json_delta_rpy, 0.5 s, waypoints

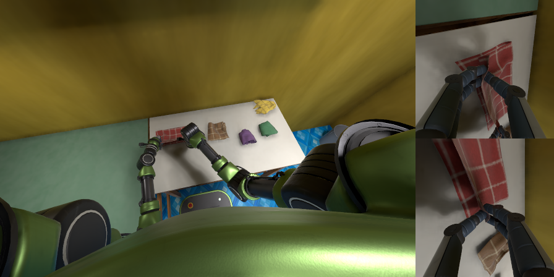R 536 2 37, 64 -9 -76, 74 -19 64, 0, tips 0 -5 147, 12 6 148, -12 7 148. L 536 219 36, 55 -5 -83, 79 -29 54, 0, tips 0 4 146, 12 -5 148, -12 -5 147. Base. Head -11 63. Camera 95 -11 853, 45 -9 -89, -19 -98 0

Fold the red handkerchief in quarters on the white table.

{"right": {"position": {"x": 1.1, "y": -0.2, "z": 0.1}, "grip": 0.22, "thumb": {"thumb_x": 0.0, "thumb_y": -19.5, "thumb_z": -0.9}, "index": {"index_x": 0.0, "index_y": 18.3, "index_z": -0.9}, "middle": {"middle_x": 0.0, "middle_y": 16.3, "middle_z": -0.7}}, "left": {"position": {"x": 0.7, "y": 0.4, "z": 0.1}, "rotation": {"roll": -0.1, "pitch": -0.1, "yaw": 0.0}, "grip": 0.18, "thumb": {"thumb_x": 0.0, "thumb_y": 18.3, "thumb_z": -0.7}, "index": {"index_x": 0.0, "index_y": -14.1, "index_z": -1.0}, "middle": {"middle_x": 0.0, "middle_y": -13.1, "middle_z": 0.0}}, "head": {"pan": -0.1, "tilt": 0.0}}
